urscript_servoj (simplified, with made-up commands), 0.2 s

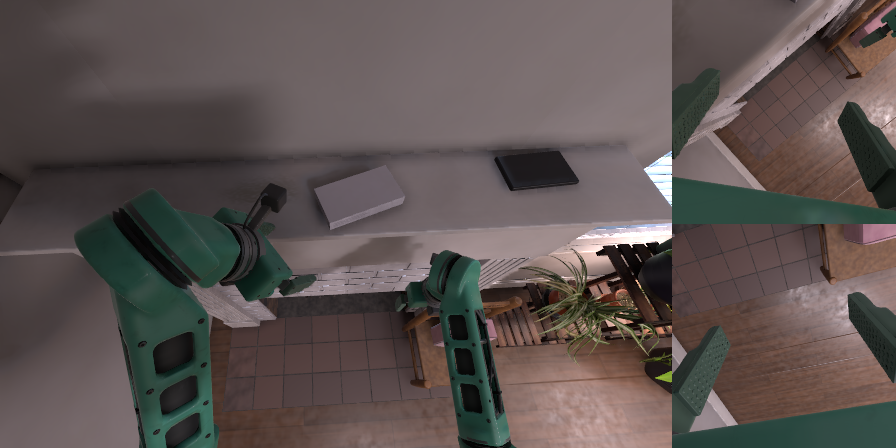R joints 0 -10 20 91 135 126 136, 415 -233 973, 0 0 -100, 0 -100 0, 104. L joints -15 -12 56 96 127 154 83, 444 68 1289, 34 -29 -90, -79 -60 -10, 104. Torso joints 589. Camera 265 -4 1714, 48 -3 -88, -5 -100 0
right: servoj([-0.0087, -0.1730, 0.3559, 1.5798, 2.3644, 2.1993, 2.3738])
right: rq_move(0)
left: servoj([-0.2625, -0.2182, 0.9800, 1.6796, 2.2138, 2.6934, 1.4465])
left: rq_move(0)
set_torso([0.589])

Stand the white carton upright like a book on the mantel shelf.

right: servoj([-0.0078, -0.1487, 0.3112, 1.6046, 2.3610, 2.2060, 2.3688])
left: servoj([-0.2476, -0.0519, 1.0430, 1.4400, 2.3134, 2.6783, 1.3491])
